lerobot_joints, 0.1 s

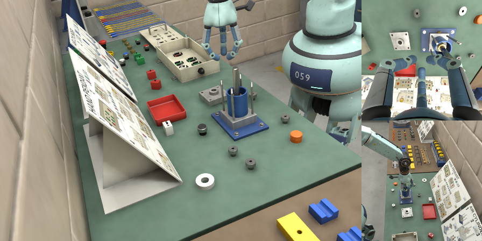R joints 14 13 115 1 48 -51, 405 -103 191, 0 -1 -100, 81 59 -1, 23, tips 0 -20 145, 17 10 145, -17 10 145. Torso joints 313. Base. Camera 1046 455 546, -52 -65 -55, -71 69 -15
{"j1.pos": 14.1, "j2.pos": 12.6, "j3.pos": 115.1, "j4.pos": 1.1, "j5.pos": 47.7, "j6.pos": -51.1, "grip.pos": 16, "thumb_x.pos": 0.0, "thumb_y.pos": -20.5, "thumb_z.pos": 145.5, "index_x.pos": 16.7, "index_y.pos": 9.6, "index_z.pos": 144.5, "middle_x.pos": -16.6, "middle_y.pos": 9.7, "middle_z.pos": 144.6, "t1.pos": 313.1, "forward.pos": 0.0, "left.pos": 0.0, "turn_left.pos": 0.0}

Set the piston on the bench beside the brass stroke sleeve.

{"j1.pos": 8.5, "j2.pos": 12.5, "j3.pos": 111.8, "j4.pos": 0.9, "j5.pos": 51.1, "j6.pos": -45.4, "grip.pos": 20, "thumb_x.pos": 0.0, "thumb_y.pos": -23.2, "thumb_z.pos": 146.3, "index_x.pos": 19.5, "index_y.pos": 11.4, "index_z.pos": 146.3, "middle_x.pos": -20.4, "middle_y.pos": 11.6, "middle_z.pos": 146.4, "t1.pos": 313.1, "forward.pos": 0.0, "left.pos": -0.1, "turn_left.pos": 0.0}
